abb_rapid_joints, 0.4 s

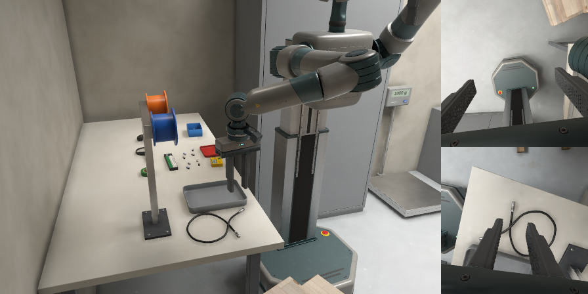R joints 98 -2 106 120 91 73 57, 380 -560 200, 0 0 -100, 8 -100 0, 38. L joints 143 0 -107 63 144 -102 60, 519 -65 682, 0 0 -100, 0 -100 0, 128. Torso joints 796. Camera 1245 -935 755, -86 32 -41, 35 94 -1
T_ROB_R: MoveAbsJ [97.8,-1.5,105.6,120.3,91.0,73.1,57.4], vmax, fine, tool0;
T_ROB_R: g_MoveTo 38.0;
T_ROB_L: MoveAbsJ [143.0,0.1,-107.2,62.8,143.9,-101.9,60.2], vmax, fine, tool0;
T_ROB_L: g_MoveTo 128.0;
Set_torso [795.7];

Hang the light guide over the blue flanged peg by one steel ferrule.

T_ROB_R: MoveAbsJ [87.6,0.0,115.7,116.4,104.7,68.3,54.2], vmax, fine, tool0;
